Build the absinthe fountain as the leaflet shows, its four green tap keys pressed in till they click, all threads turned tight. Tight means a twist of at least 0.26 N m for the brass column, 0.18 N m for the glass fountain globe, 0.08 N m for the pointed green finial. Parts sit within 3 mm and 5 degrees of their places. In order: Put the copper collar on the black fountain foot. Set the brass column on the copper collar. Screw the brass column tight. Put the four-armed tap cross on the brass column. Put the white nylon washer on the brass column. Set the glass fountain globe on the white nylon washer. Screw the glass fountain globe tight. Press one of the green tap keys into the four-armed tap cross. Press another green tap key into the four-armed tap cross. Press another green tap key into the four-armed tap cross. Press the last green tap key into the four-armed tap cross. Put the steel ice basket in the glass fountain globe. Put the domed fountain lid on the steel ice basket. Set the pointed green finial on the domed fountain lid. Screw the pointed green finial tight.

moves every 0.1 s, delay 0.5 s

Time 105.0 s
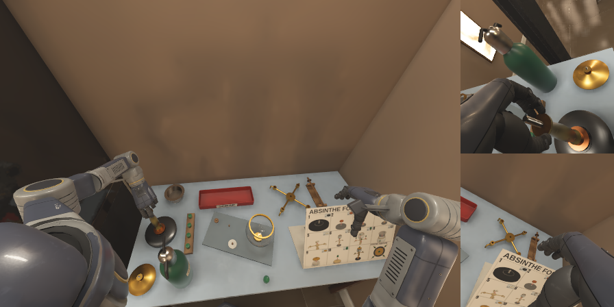C543 R586620311500600500512500599096t515488623i521606624m504606625r487607622l472604602e570630243 L409671342500600500453500588028t516475624i524432625m506432625r490458556l478458551e397584301 E518543

Lt500501500i500499500m500499500r500501500
L501499498500496500500t500502500i500498500m500498500r500501500
L500500499500477500500t500502500i500497500m500497500
L500500499500458500500t500503500i500496500m500496500e488507482
L500499498500449500500t500506500i500492500m500493500r500501502l500502504
L500499498500447500500t500505500i500495500m500495500r500501506l500501503e478507462
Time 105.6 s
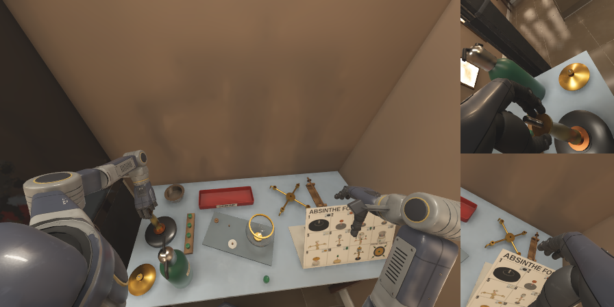C543 R586620311500600500512500599096t515488623i521606624m504606625r487607622l472604602e570630243 L409671342500600500469500595029t516476624i524432625m506432625r490457556l478458551e399583303 E518543

L500499498500447500500t500502500r500501505l501502505
L501499499501447500500l500500503e479505450
L502499499501447500500r500499504l500500503
L501498498500447500500l500500502
L500499499500447500500r500500502e492502449
